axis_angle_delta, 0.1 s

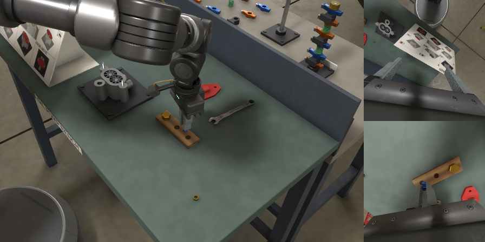R 364 -601 68, 1 0 -100, 57 82 0, 12. L 457 -8 447, 0 0 -100, 0 100 0, 110. Base. Camera -260 -934 803, 61 34 -72, 50 -86 2

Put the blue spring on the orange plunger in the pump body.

right position: 0.2 5.0 1.2; rotation: 0.00 0.00 1.00 7.6; gripper: 0.8
left position: 0.0 0.0 0.0; rotation: -0.89 -0.45 -0.11 0.1
base: 0.0 0.0 0.0
